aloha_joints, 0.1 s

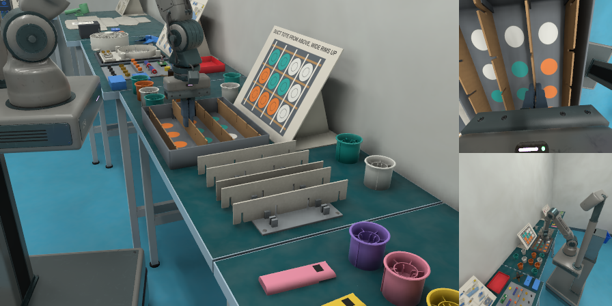R joints -23 33 -29 132 41 25 34, 425 -13 811, -1 1 -100, -96 -26 1, 2. Torso joints 493. Base. Camera 423 -1113 1236, 9 90 -43, 99 -10 -1
[-0.395, 0.578, -0.503, 2.302, 0.724, 0.432, 0.587, 0.02, 0.493, 0.000, 0.000, 0.000]

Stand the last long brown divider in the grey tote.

[-0.380, 0.605, -0.476, 2.304, 0.749, 0.393, 0.572, 0.00, 0.493, 0.000, 0.000, 0.000]
